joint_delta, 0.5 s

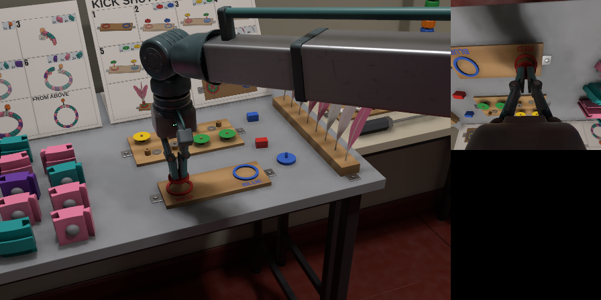R joints -35 81 193 136 0 -81 35, 691 444 54, 0 1 -100, 0 100 1, 5. Torso joints 691. Base. Camera -84 603 585, 81 -26 -53, -33 -94 -3

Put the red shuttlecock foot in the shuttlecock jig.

R499486501501500514501495 B500500500
